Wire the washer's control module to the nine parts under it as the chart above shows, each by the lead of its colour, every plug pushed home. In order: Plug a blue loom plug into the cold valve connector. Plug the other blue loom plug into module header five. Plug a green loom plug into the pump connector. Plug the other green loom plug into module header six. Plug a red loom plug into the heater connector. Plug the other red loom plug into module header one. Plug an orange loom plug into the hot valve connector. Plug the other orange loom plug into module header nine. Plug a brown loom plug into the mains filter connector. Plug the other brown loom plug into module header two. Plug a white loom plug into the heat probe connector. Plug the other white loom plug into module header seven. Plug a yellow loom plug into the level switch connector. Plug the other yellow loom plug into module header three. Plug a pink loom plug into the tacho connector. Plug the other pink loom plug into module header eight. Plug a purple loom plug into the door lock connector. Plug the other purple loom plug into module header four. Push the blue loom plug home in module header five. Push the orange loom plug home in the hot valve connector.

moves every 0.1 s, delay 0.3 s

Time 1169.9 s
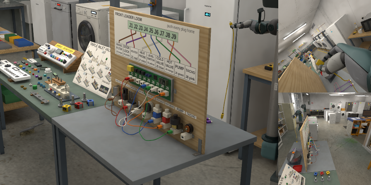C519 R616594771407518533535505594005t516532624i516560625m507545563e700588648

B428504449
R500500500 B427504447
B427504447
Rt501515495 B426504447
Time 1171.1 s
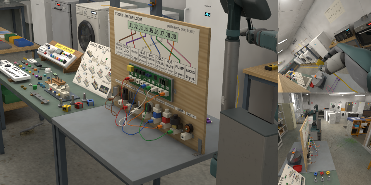C519 R608594727435518574576505565005t516532624i516560625m507545563e625588581

B428504448
B430504449
B430504450
B433504453
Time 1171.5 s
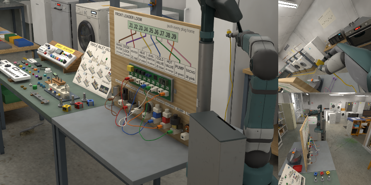C519 R601594716447518583584505553005t516532624i516560625m507545563e593588567

R500500500 B435504454
B437503456
B439503459
B441503460
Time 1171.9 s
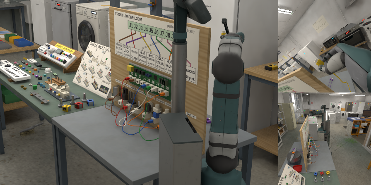C519 R591594703462518591593505538005t516532624i516560625m507545563e562588559

B444503461
B448502465
B450502468
R500500501 B453502470
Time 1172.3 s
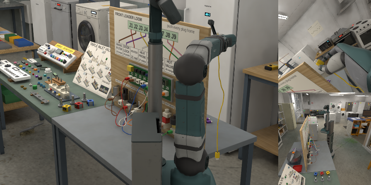C519 R583594695475518595597505524005t516532624i516560625m507545563e533588556

B457501472
R501500500 B461501475
B464501477
B467501479
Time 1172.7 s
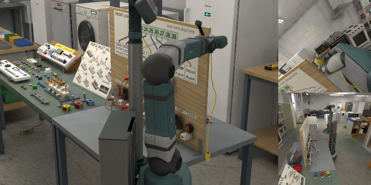C519 R574594689486518597599505513005t516532624i516560625m507545563e509588557

B471500483
R500500500 B475500486
B479500487
B483500488
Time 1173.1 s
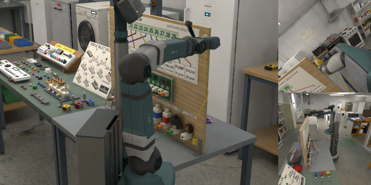C519 R569594686493518598600505506005t516532624i516560625m507545563e492588559

R500500500 B487500491
B491500493
hold
hold
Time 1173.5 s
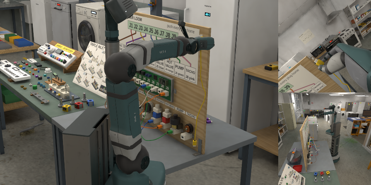C519 R563594684498518598600505501005t516532624i516560625m507545563e482588561

hold
hold
hold
hold
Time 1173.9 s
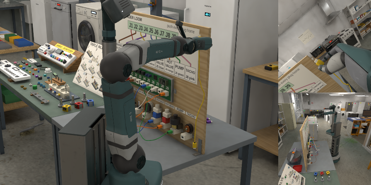C519 R562594684499518598600505500005t516532624i516560625m507545563e480588562

hold
hold
hold
hold
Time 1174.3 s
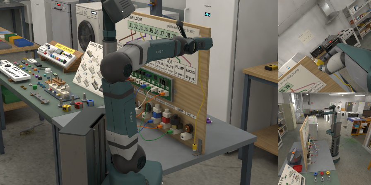C519 R562594684499518598600505500005t516532624i516560625m507545563e480588562

hold
hold
hold
hold
